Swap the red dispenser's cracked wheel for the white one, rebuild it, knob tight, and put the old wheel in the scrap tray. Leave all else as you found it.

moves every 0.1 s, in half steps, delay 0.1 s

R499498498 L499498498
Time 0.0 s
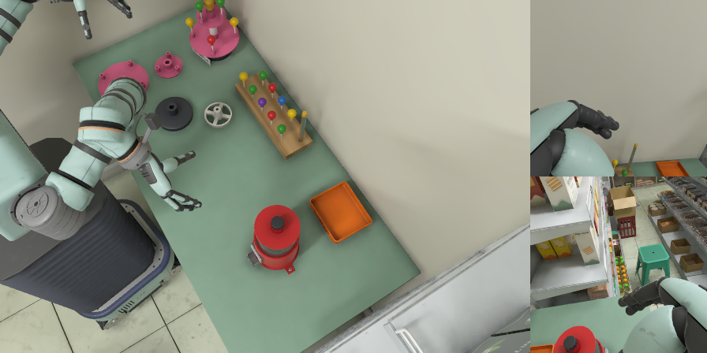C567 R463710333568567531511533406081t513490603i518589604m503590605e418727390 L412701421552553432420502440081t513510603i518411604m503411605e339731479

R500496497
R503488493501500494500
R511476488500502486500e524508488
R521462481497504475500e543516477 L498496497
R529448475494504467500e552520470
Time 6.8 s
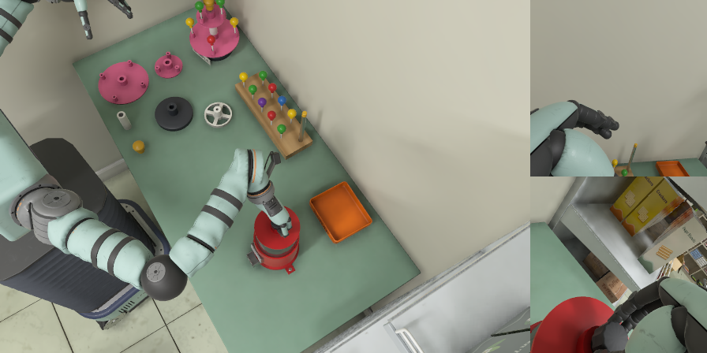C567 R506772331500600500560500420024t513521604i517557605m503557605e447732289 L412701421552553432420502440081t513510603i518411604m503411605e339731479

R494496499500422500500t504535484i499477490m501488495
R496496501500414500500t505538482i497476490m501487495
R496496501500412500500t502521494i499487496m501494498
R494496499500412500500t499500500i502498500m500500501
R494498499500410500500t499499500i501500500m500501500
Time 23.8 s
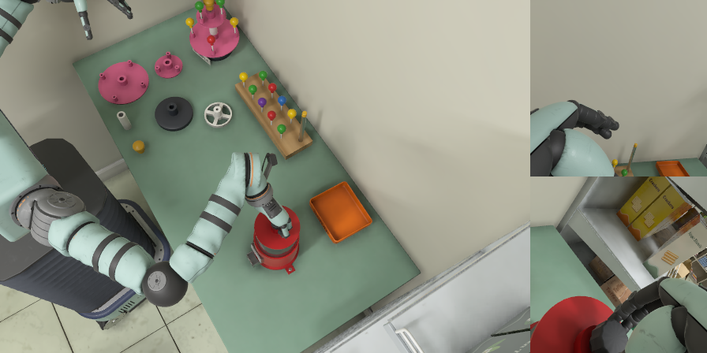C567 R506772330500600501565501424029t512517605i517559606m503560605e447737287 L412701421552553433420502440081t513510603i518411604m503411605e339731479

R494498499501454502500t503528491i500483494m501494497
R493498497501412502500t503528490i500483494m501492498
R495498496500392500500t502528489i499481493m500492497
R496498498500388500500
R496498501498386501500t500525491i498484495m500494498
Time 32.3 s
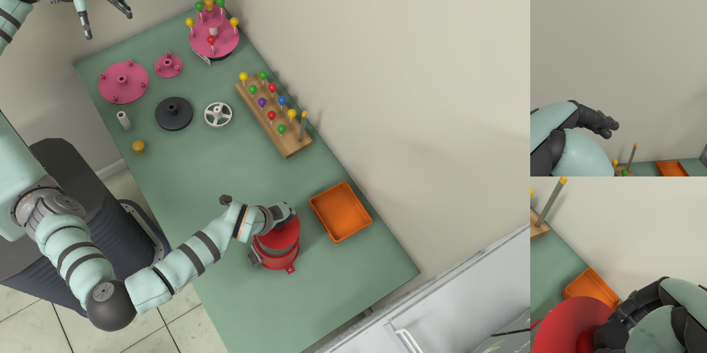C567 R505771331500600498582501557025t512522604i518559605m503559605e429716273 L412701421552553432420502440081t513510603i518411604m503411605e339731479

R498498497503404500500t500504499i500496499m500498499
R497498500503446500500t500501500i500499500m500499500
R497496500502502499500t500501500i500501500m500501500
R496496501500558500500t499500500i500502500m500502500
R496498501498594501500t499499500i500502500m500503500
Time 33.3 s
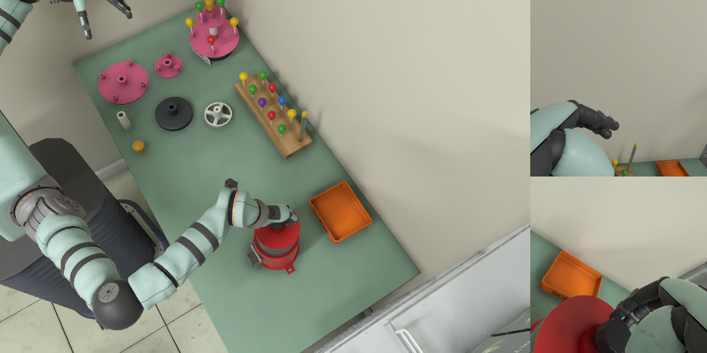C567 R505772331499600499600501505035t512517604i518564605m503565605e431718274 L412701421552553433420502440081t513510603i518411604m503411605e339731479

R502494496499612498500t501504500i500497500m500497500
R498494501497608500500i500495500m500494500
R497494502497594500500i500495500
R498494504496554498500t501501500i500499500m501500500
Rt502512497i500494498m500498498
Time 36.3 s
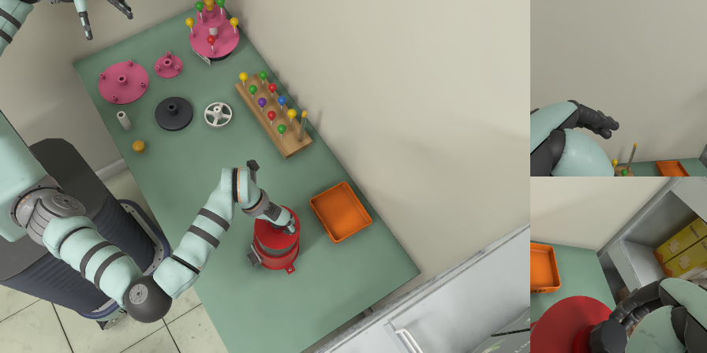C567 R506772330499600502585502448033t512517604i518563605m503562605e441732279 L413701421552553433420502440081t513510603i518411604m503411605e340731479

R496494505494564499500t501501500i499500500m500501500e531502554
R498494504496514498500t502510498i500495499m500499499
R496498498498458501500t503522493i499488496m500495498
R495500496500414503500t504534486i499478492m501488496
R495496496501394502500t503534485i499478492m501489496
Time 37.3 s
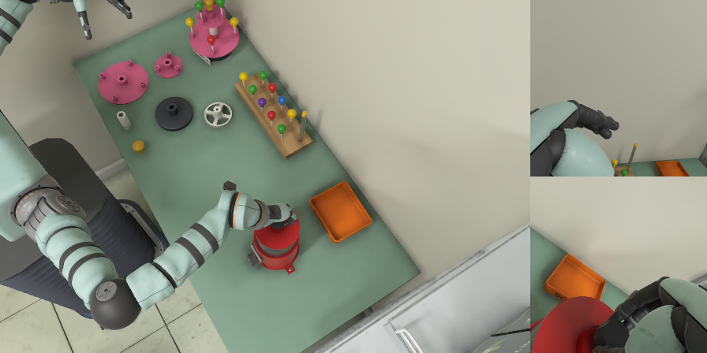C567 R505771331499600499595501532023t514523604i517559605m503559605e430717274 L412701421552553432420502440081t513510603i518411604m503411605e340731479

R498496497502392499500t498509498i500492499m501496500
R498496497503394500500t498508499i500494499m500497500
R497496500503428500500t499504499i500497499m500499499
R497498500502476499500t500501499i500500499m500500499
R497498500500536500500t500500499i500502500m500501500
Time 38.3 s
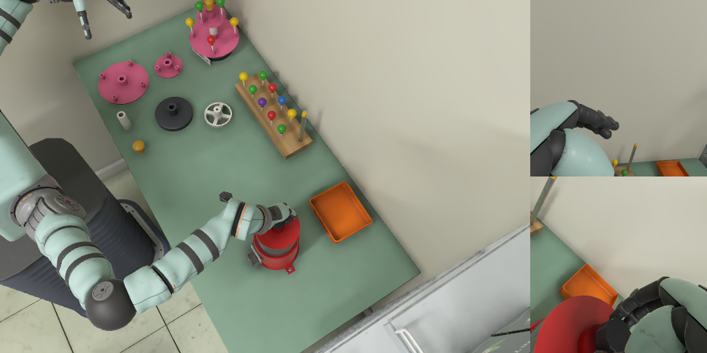C567 R505771331498600499594502534033t513518604i517563605m503564605e429716273 L412701421552553432420502440081t513510603i518411604m503411605e339731479

R503496498500614497500t500497500i501500500m500499500
R502494496500614497500t500499501m500499500
R500496497499612498500t500503501i500495500m500496500
R498496501497610500500m500496500e561536579 Le500500500
R497494502494574499500t500499500i500495500m500496500
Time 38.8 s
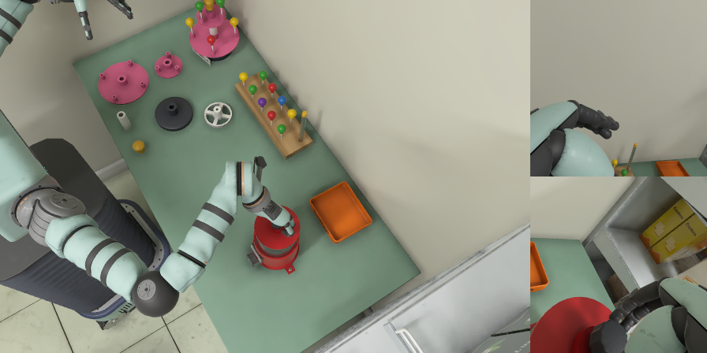C567 R506772330499600502576502435033t513517605i518562605m503562605e443735282 L412701421552553433420502440081t513510603i518411604m503411605e340731479

R497492502494524499500t500502499i500499500m501500500
R494496499498470501500t501515496i500493498m501497499e488496479
R493496497501422502500t503530490i499483494m500491497
R495494496501396502500t504537484i499476491m500488496
R496494498500388500500t504538482i499475490m500488496
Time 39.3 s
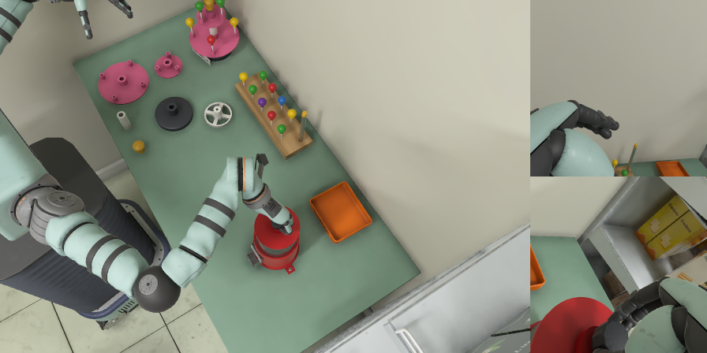C567 R506771331499600500585501447024t514521604i517558605m503558604e444733283 L412701421552553432420502440081t513510603i518411604m503411605e339731479

R496494501500386500500t502535483m501490496
R496492501500386500500t501531486i501479493m501491497
R494492499502388499500t498524491i503482495m501494498e462458488
R496490498502394499500t497518494i503486497m501496499
R499488498503422498500t497511497i501490498m501497499
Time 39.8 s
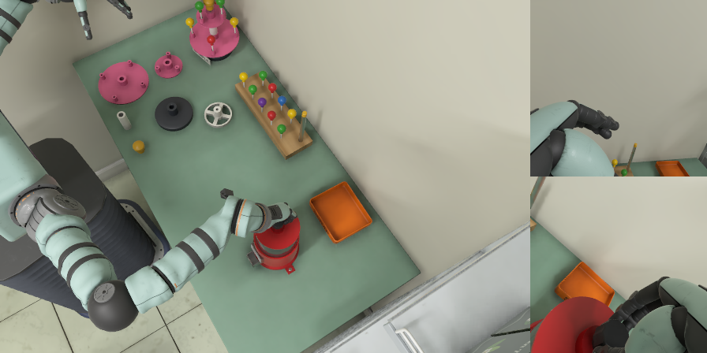C567 R505771331499600498588501547024t513523604i517559605m503559605e429717273 L412701421552553432420502440081t513510603i518411604m503411605e339731479

R500490500503464498500t499507498i500493498m500497499
Rt500505499i500495499m500498499
Rt501504499i500497499
Rt502508498i500494498m500497499
R493486500t503515496i499490497m500495499
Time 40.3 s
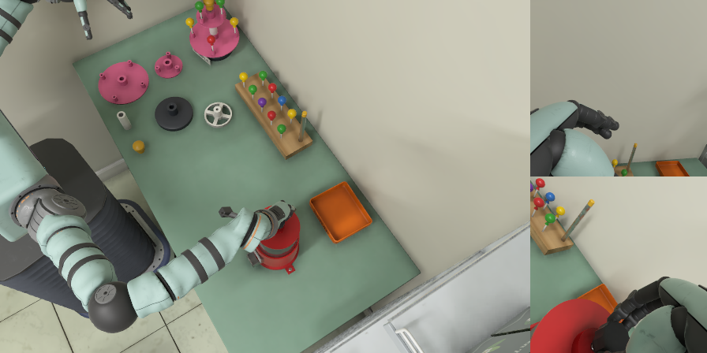C567 R505770331501600500573500568026t511521604i518558605m503560605e429718273 L412701421552553433420502440081t513510603i518411604m503411605e339731479

R488472504t503522493i499486496m500493498
R466476521500504500500t503526491i499484495m500492498
R437496542500506500500
R422512553500506500500i499483495m501491497
R422524553501508502500t503522492i499484495
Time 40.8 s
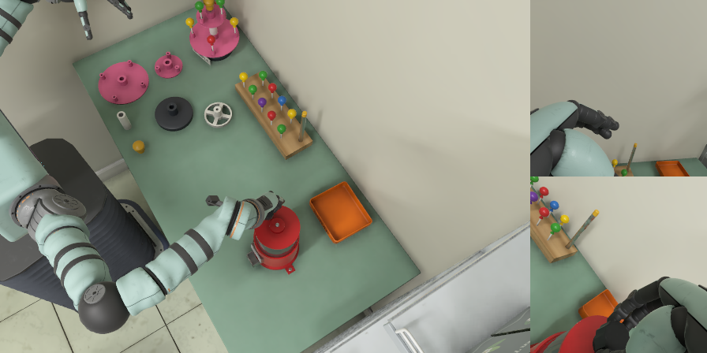C567 R498767335501600499575500566024t511522604i518558605m503559605e426714272 L412701421552553433420502440081t513510603i518411604m503411605e339731479

R433540545501508502500t503519494i499487497m501492498
R450554533501508502500t503516495i499489497m500494498
R465570523501508502500t503513497i499491498m500495499
R476584515500506500500t502511497i499492498m500496499
R481594511502506499500t501509498i499494499
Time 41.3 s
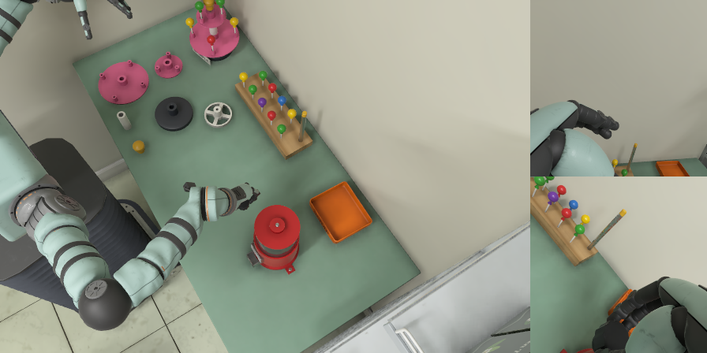C567 R483783347500600499580500560025t512521604i518558605m503559605e426713273 L412701421552553433420502440081t513510603i518411604m503411605e339731479

R484596509502508499500t501508498i499495499m501497499
R487596509500508500500i499493498
R487596509500508500500t501510498i499492498m500496499
R489592505499508498500t501513497i499490498m500495499
R490584503499508498500t502517495i499489497m500494498
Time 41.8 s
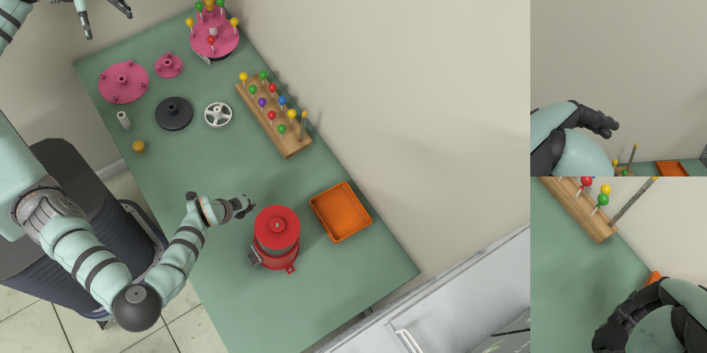C567 R479811349500600500584501554025t512521604i518558605m503559605e436731274 L412701421552553433420502440081t513510603i518411604m503411605e339731479

R494568502500506497500
R496548501502504499500t502516496i500490497m500495498
R497530500t501514497
R497514500t501513497i500491498m501496499
R497502500t501507498i499496499m500498499
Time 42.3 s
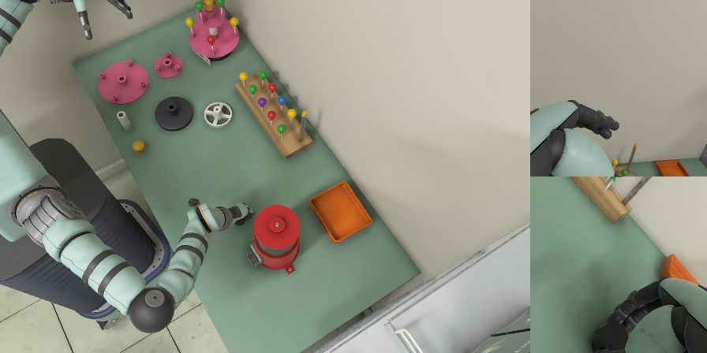C567 R479826350500600500586500550025t513521604i518557605m503558605e440746275 L412701421552553433420502440081t513510603i518411604m503411605e339731479

R497498500t500501500i499500500m500501500
Rt500499500i499501500
Rt500499500i500502500m500502500
Rt500498500i500502500m500502500
Rt500497500i500503500m500504500
Rt500495500i500504500m500504500
Rt500496500
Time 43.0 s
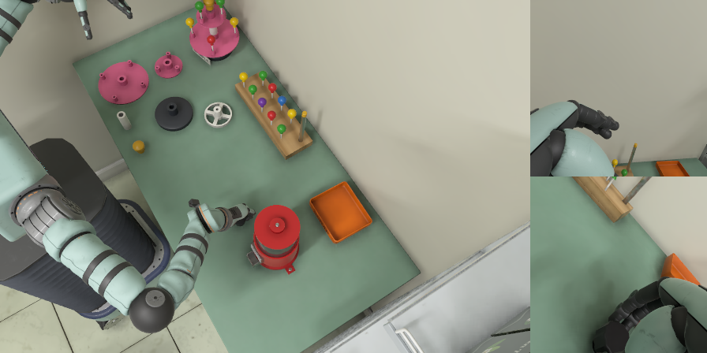C567 R479826350500600500586500551031t512518604i517561605m503562605e440747275 L412701421552553433420502440081t513510603i518411604m503411605e339731479

hold
hold
hold
R497484500t500498500i500502500m501502500
R497470500
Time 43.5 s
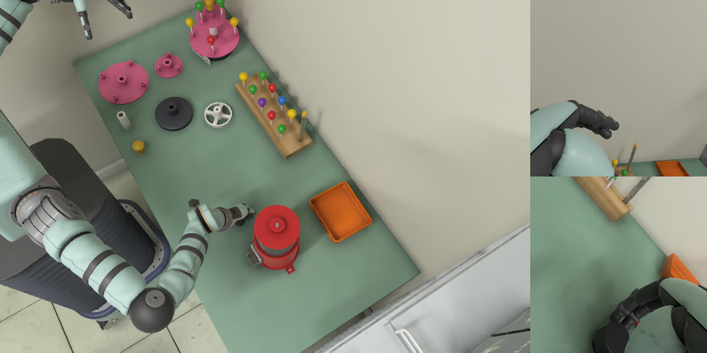C567 R479826350500600500586500550038t512514604i517564605m503565605e440746275 L412701421552553433420502440081t513510603i518411604m503411605e339731479

R497448500499502498500
R500430500500506500500i500501500
R507412495500518500500
R512400489500530500500t501499500i500501500m500501500
R515394487500534500500
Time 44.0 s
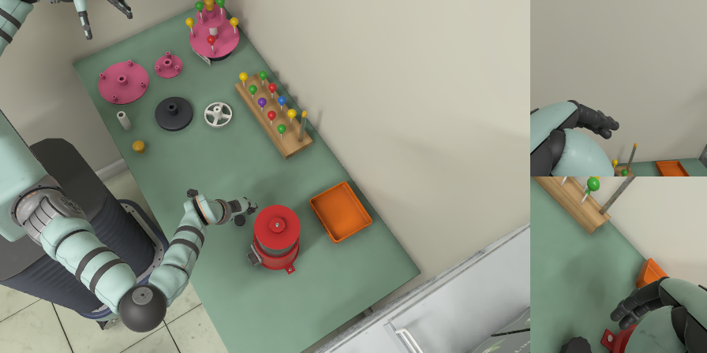C567 R480812349500600500590500545041t512512604i517566605m504566605e438735274 L412701421552553432420502440081t513510603i518411604m503411605e339731479

R517394486500536500500t500499500i500502500
R515394487500536500500t500499500
R515396487498536501500t500498500m500501500
R518400485498536501500t500499500
R525408480500536500500t500499500i500501500m500502500
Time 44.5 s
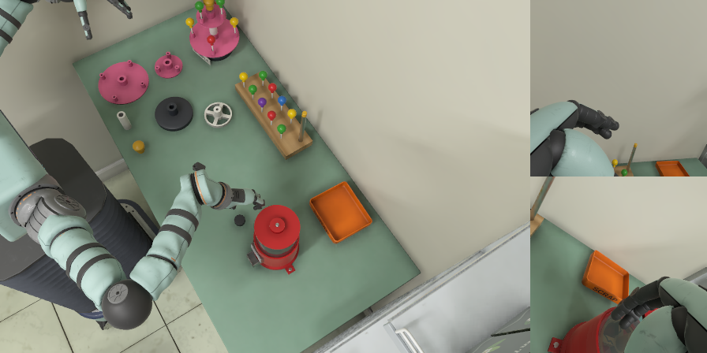C567 R485781345500600500600500509044t513511604i517568605m504568605e433723274 L412701421552553432420502440081t513510603i518411604m503411605e339731479

R538428471499536498500t500499500
R551452461499536498500i500501500
R565478454500534500500t500499500
R570494450499532498500
R554500459499524498500
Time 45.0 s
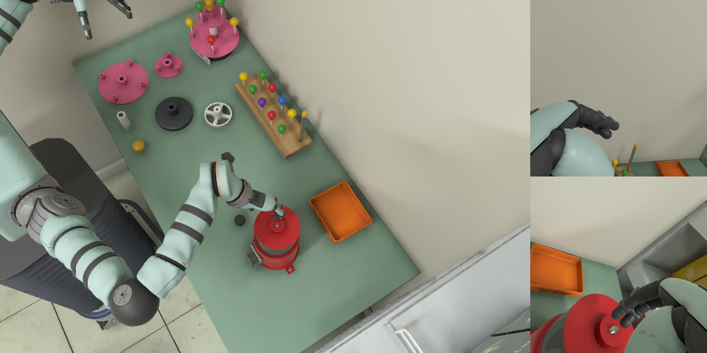C567 R499767335499600500597501476047t513510604i518569605m504569605e436725276 L412701421552553433420502440081t513510603i518411604m503411605e339731479

R533502474499516498500
R514500488
hold
hold
hold
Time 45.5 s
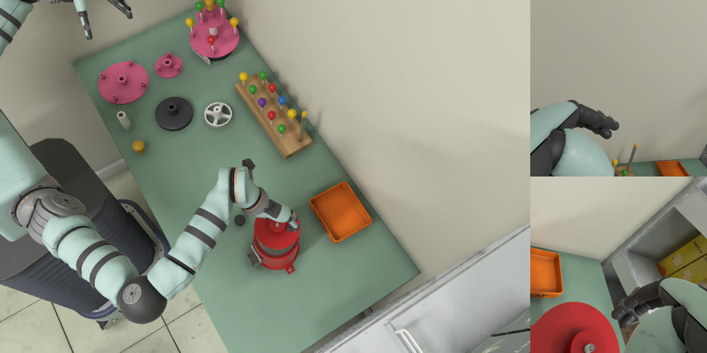C567 R506768330500600500594500466047t512510604i518569605m504569605e439729278 L412701421552553433420502440081t513510603i518411604m503411605e339731479

hold
hold
hold
R497498500
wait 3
R496510501
R496524501500502500500t500501500
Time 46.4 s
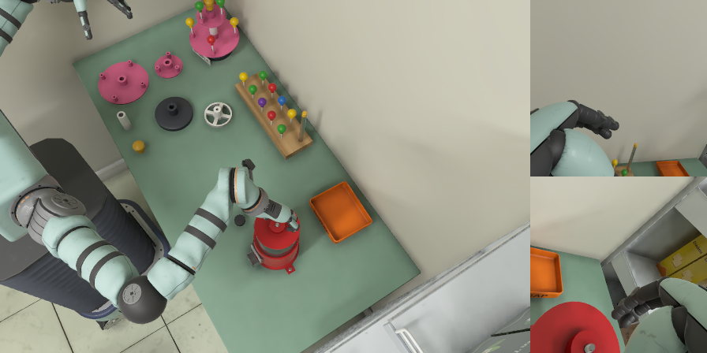C567 R506768330500600500594500466047t512510604i518569605m504569605e439729278 L412701421552553433420502440081t513510603i518411604m503411605e339731479

R496532501i500499500m500499500
R496536501t500503500i500497500m500498500
R496526501t500508500i500492500m500492500
R496514501t500504500i500495500m500494500
Rt500505500m500499500
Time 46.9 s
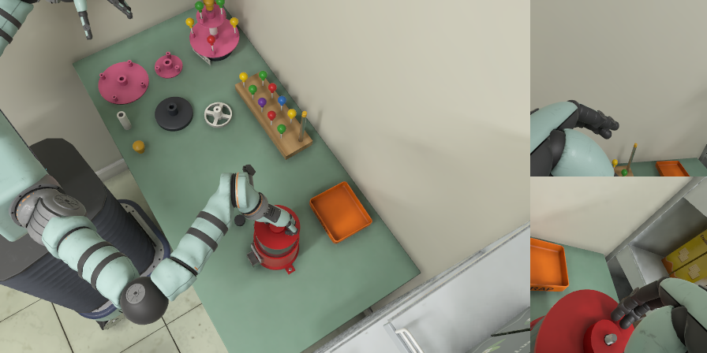C567 R506777330500600500594500465041t513513604i518566605m504566605e439731277 L412701421552553433420502440081t513510603i518411604m503411605e339731479

R497498500t501510499i500495499m500498500
Ri500494499
Rt500505499i500497500m500499500
R497494500t500505499i500496500m500499500
R497484500
R497468500t500507499i500495499m500498500
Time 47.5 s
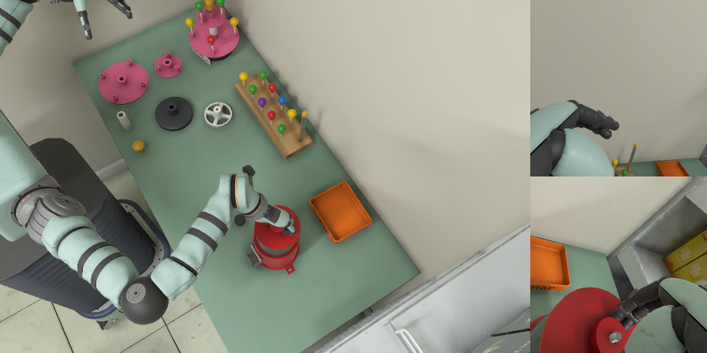C567 R506778330500600500594500465033t513517604i518562605m504562605e439731278 L412701421552553433420502440081t513510603i518411604m503411605e339731479

R497446500i500495499
R497432502t501508499
R492440516t501509498i499494499m500498499
R487460534t501510498i499493499e522512524
R482490562t501511498i499492498m500497499
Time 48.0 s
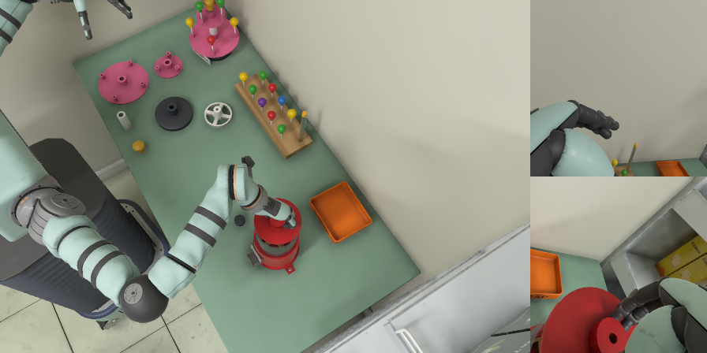C567 R505765332500600500594500465031t513518604i518562605m504561605e440730279 L412701421552553433420502440081t513510603i518411604m503411605e339731479

R475516586t501512497i500491498
R472528596t501513497i500490498m500496499
R470532597
R472538588
R475544579502500499500
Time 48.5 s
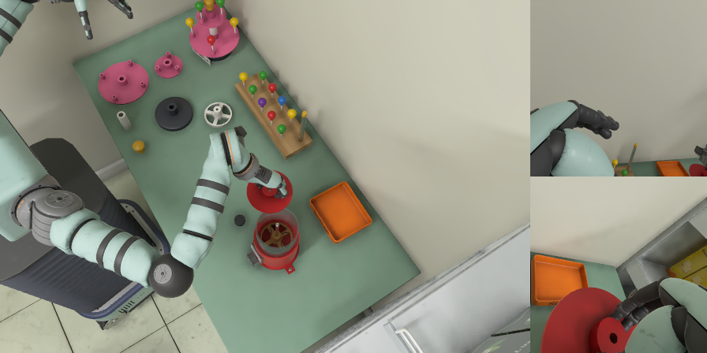C567 R501769351500600499594500465030t513518604i518561605m504561605e451739293 L412701421552553433420502440081t513510603i518411604m503411605e339731479

R478558562
R482574547
R487584534
R492588523
R493584515500502500500
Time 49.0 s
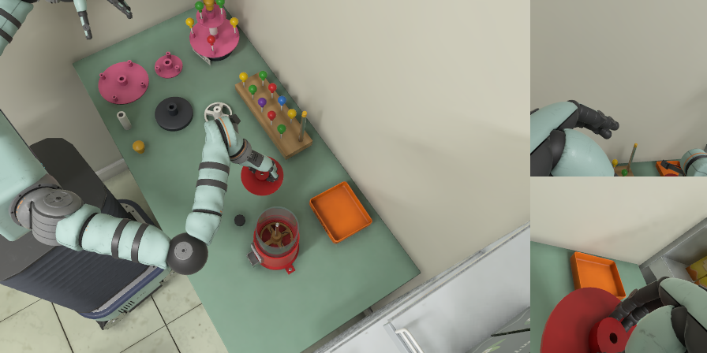C567 R496786369500600500594500465030t513518604i518561605m504561605e455750305 L412701421552553433420502440081t513510603i518411604m503411605e339731479

R493578507
R495574503
R496570501
R497568500502500499500
R497566500
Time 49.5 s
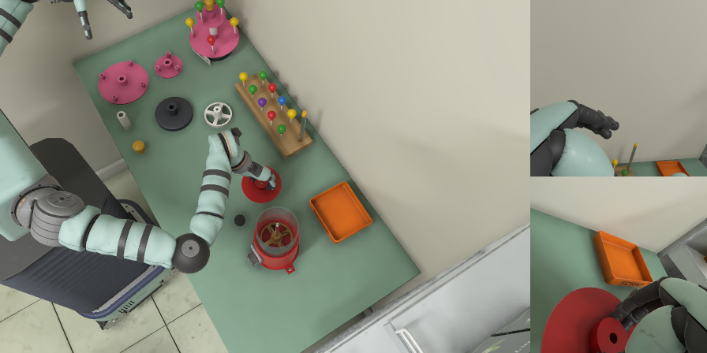C567 R495811372500600499593500464030t513518604i518561605m504561605e454762308 L412701421552553433420502440081t513510603i518411604m503411605e339731479

R497556500
R497542500
R497524500
R497508500t502510499i499493499m500497500
Rt500503500i500498500m500499500
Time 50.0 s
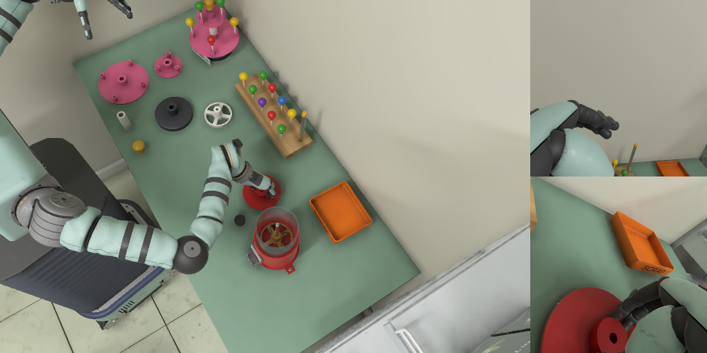C567 R495825372500600500593500464030t513518604i518561605m504561605e453769309 L412701421552553433420502440081t513510603i518411604m503411605e339731479

Rt500499500i500501500m500501500
R497498500i500501500m500502500
R497498500t500499500i500502500m500502500
Rt500498500i500502500m500503500
Rt500494500i500505500m500505500
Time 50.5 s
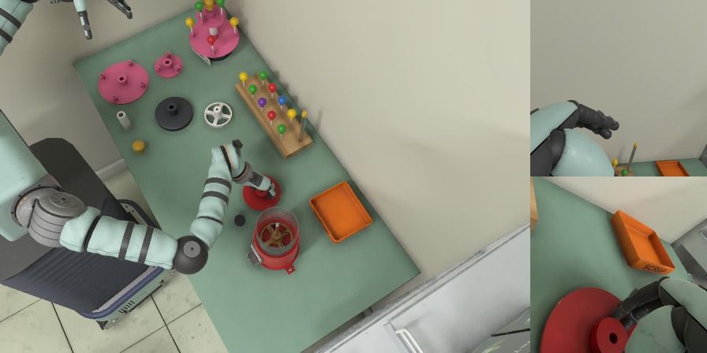C567 R495826372500600500593500464034t513516604i518563605m504563605e453769309 L412701421552553433420502440081t513510603i518411604m503411605e339731479

R497496500t500494500
Rt500494500
Rt500498500
hold
Rt500501500
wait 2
R497486500t500499500i500502500m500502500
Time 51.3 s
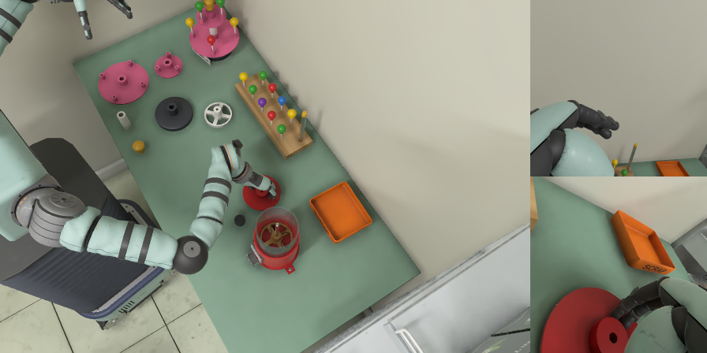C567 R495826372500600500593500464045t512510605i518568605m503568605e453769309 L412701421552553432420502440081t513510603i518411604m503411605e339731479

R497472500
R498452497i500501500
R497434492498502497500t500501500
R495420479496502491500t500505500i500497500m500498500
R495412465492504486500t500502500i500498500
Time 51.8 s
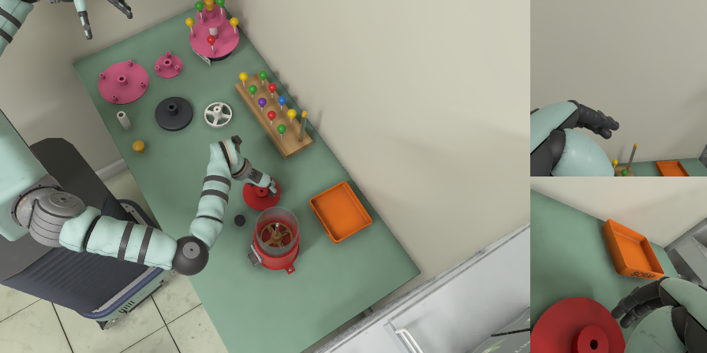C567 R495817371501600499593499464047t512510605i518570605m503569605e453765308 L412701421552553432420502440081t513510603i518411604m503411605e339731479

R494408457493504483500t500502500m500499500
R494408453492504481500t501506500i500496500m500498500
R494406453491506480500t500503500m500496500
R494406453491506480500t500504500m500498500
R494408453492506481500t500501500i500498500m500499500
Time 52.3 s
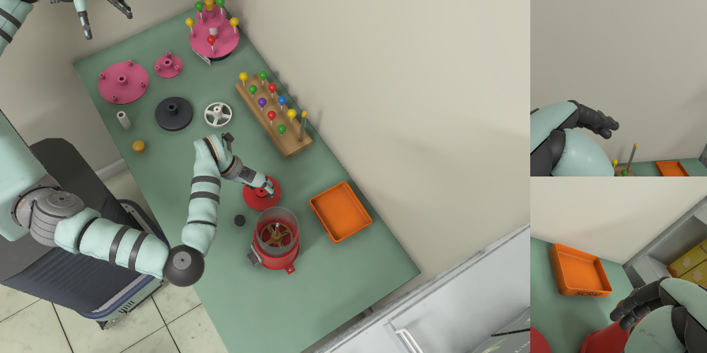C567 R494796361515599493591483462039t513515605i518566605m503567605e453751298 L412701421552553432420502440081t513510603i518411604m503411605e339731479

R493414449492506481500t500503500i500495500m500495500
R492438437489506481500
R492464427489506481500t500503500i500496500m500495500
R495484435492504486500m500499500
R495496452496502491500t500507499i500495499m500499500
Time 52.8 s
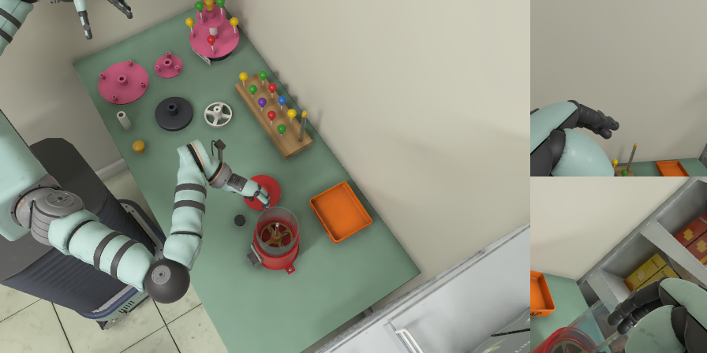C567 R493775344534592483583462459029t513519605i518560605m504560605e447737287 L412701421552553432420502440081t513510603i518411604m503411605e339731479

R496498473498502494500t500502500i500498500
Rt500499500i500501500m500499500
hold
hold
R497510500t500501500i500499500m500498500
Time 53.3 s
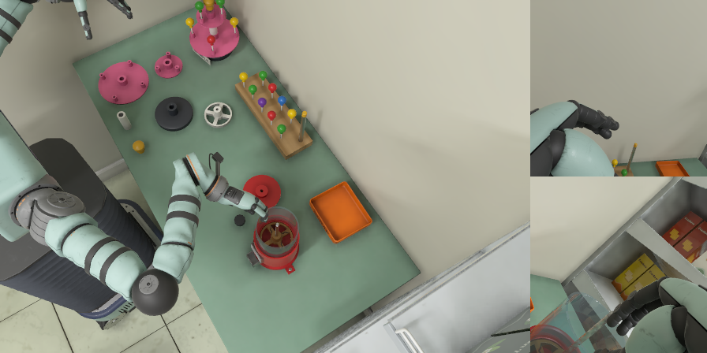C567 R493775337538590481581457459025t513521604i518558605m504559605e443734282 L412701421552553432420502440081t513510603i518411604m503411605e339731479

R497526500t500504499i500497499m500499500
R498534501498500501500t500502500i500498500m500498500
R498538501t500502500m500499500
R497528502t500506499i500497500m500498500
R497516502t500503500i500496500m500496500
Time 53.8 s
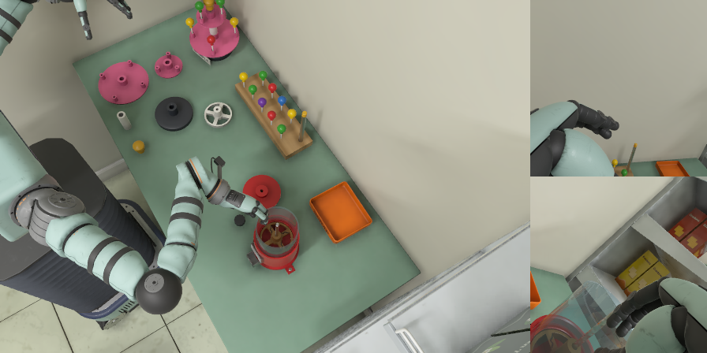C567 R494782337538591480581458459022t513522604i518557605m504557605e445737283 L412701421552553433420502440081t513510603i518411604m503411605e339731479

Rt500503500i500496500m500496500
Rt500502500i500496500m500495500
Rt500503500i500495500m500495500
Ri500495500m500495500
Rt500503500i500495500m500495500
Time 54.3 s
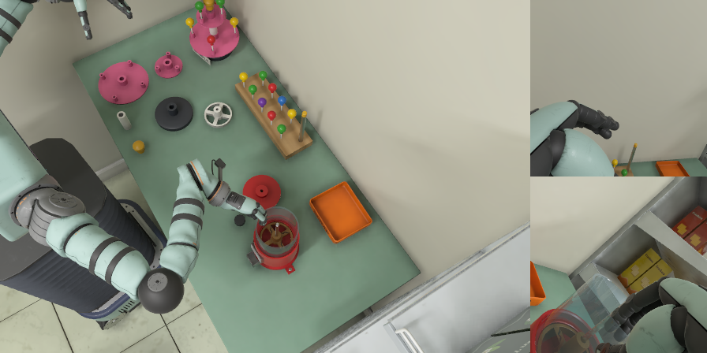C567 R493785337538591480581458459011t513527604i518551605m504551605e445739283 L412701421552553433420502440081t513510603i518411604m503411605e339731479

Rt500503500i500495500m500495500
Rt499503500m500495500
Rt499503501i500501500m500495500
Rt500502500i499497499m500499500
Rt501507497i499493497m500498498
Rt501513495i499489496m500496497
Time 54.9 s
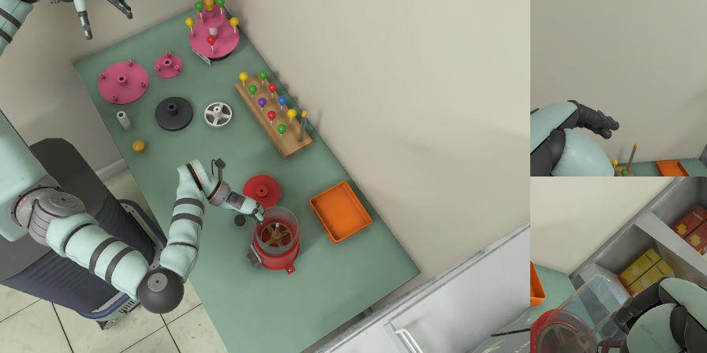C567 R493785337538591480581458459002t513531605i518546606m504545606e445739283 L412701421552553432420502440081t513510603i518411604m503411605e339731479

Rt501513494
R497494500t501513495m500495498
R496482501i499490496
R496466501
R496444501
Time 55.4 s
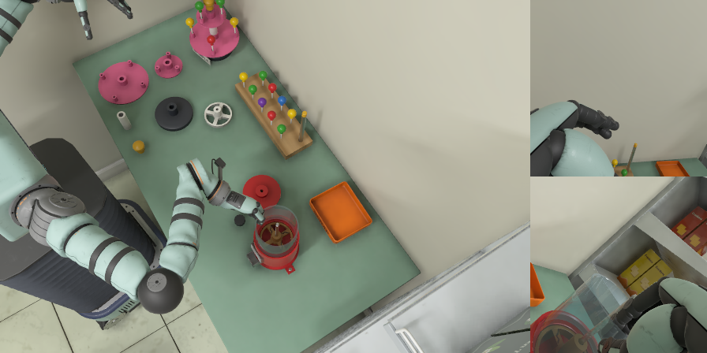C567 R493783337537591480581458459000t513532604i517544605m503544605e445738283 L412701421552553433420502440081t513510603i518411604m503411605e339731479

R496426501
R497418500
R497418500
R497418500
R497420500
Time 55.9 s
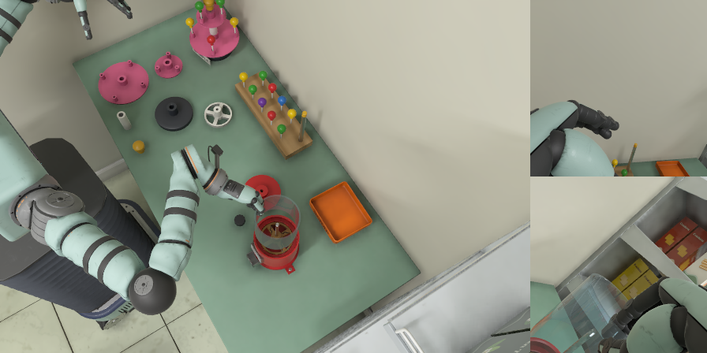C567 R493766337537591480581458459000t513532604i517544605m503545605e443731282 L412701421552553433420502440081t513510603i518411604m503411605e339731479

R500422493
R502432479499502498500
R510458444499504498500
R521482412500506500500
R524500405499508498500
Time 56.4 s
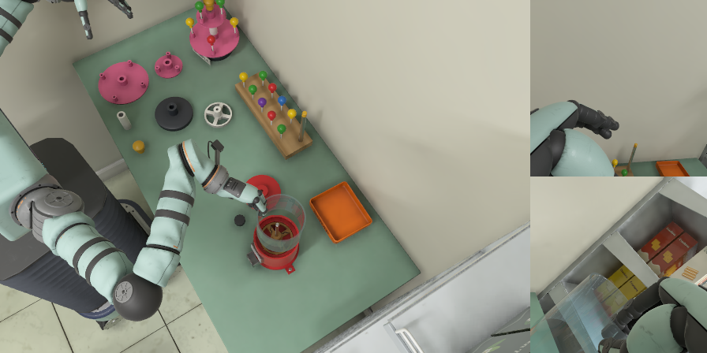C567 R496748329537591480580458458000t513532604i517544605m503545606e437724278 L412701421552553432420502440081t513510603i518411604m503411605e339731479

R519514413500508497500
R516538430499508498500
R512560448500508500500
R510582461500508500500
R505594469500506500500
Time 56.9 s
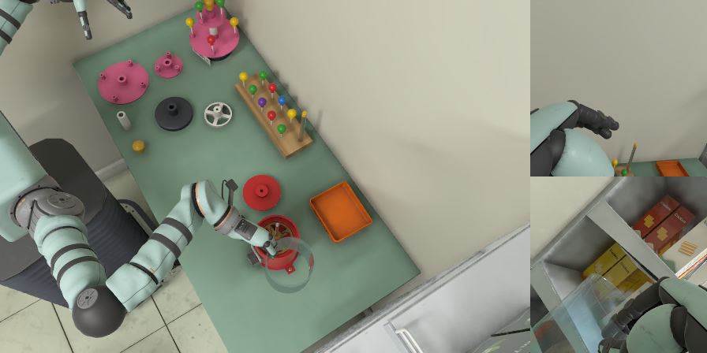C567 R501759309536591477577458452000t513532604i517544605m503545606e424714271 L412701421552553432420502440081t513510603i518411604m503411605e339731479

R505600472500506500500
R503600473499508498500i500492497m501494497
R503598473499508498500
R503598473500508500500
R502594479500508500500
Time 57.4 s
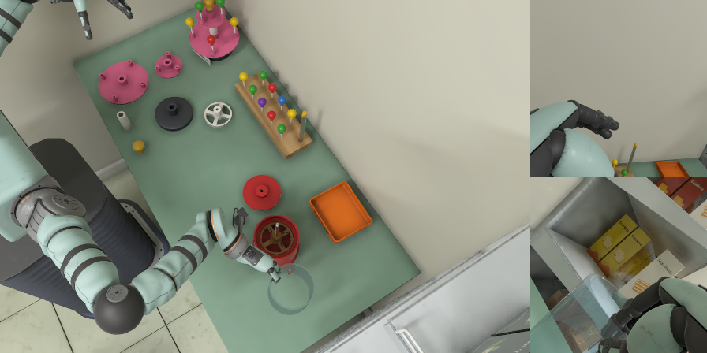C567 R503788301534590474573457447000t513532604i518544605m504545606e430721272 L412701421552553433420502440081t513510603i518411604m503411605e339731479

R501586484500508497500
R499566491500506497500
R496548498500504500500
R496526501
R496510501t501510497i499494498m500495498
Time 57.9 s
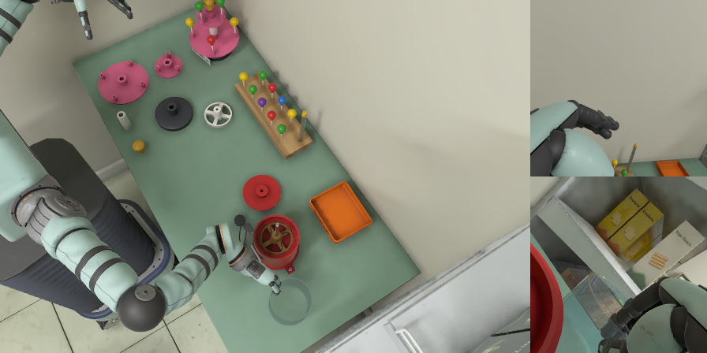C567 R504808297532591473570458442000t513532604i518544605m504545606e437733275 L412701421552553433420502440081t513510603i518411604m503411605e339731479

Rt500503499i500498499m500498499
Rt500499500i500501500m500501500
Rt500499500i500501500
Rt500498500i500502500m500502500
Rt500498500i500502500m500503500
R498496501t500494500i500507500m500507500
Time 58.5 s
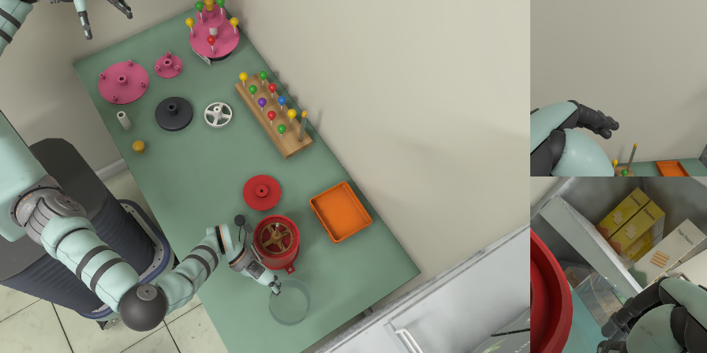C567 R504809298532591472570457442003t513530604i518545605m504546606e438735275 L412701421552553433420502440081t513510603i518411604m503411605e339731479

Rt500491500i500511500m500510500
Rt500494500
hold
hold
hold
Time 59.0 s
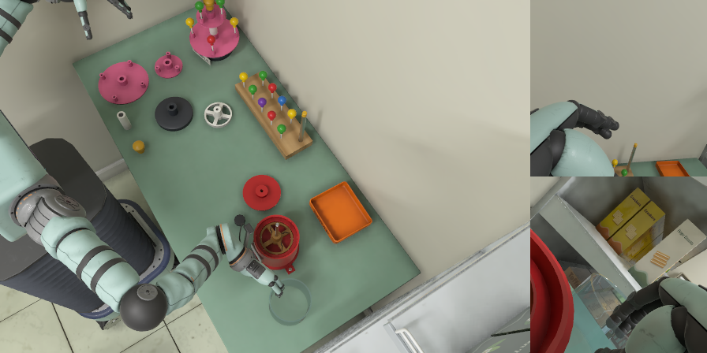C567 R504809298532590472570457442022t513522604i518557605m504557606e438735275 L412701421552553433420502440081t513510603i518411604m503411605e339731479

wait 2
R497486500t500499500i500501500m500502499
R497472500t500498500i500502500
R495454503503500500500
R496444508507498500500t500498500i500502500m500502500
R492448516517494500500
